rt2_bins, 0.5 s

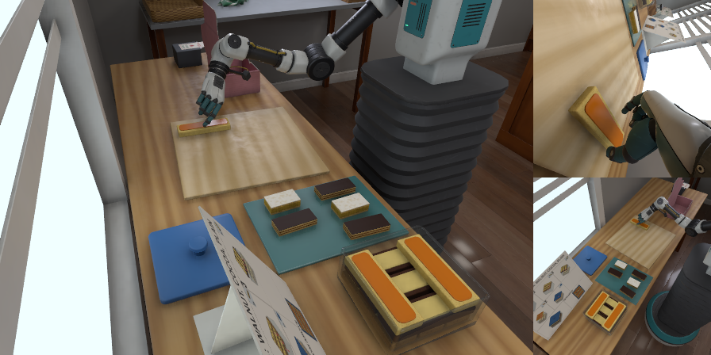R 621 -253 59, 59 -3 -81, 5 100 0, 44, tips 15 6 125, 15 87 126, 7 44 74, -10 40 66, -21 40 59. Base. Camera 806 857 647, -27 -75 -60, -94 34 -1

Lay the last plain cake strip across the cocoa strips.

0 127 127 122 129 127 128 148 128 132 128 128 125 128 128 128 128 128 128 128 128 128 128 128 128 128
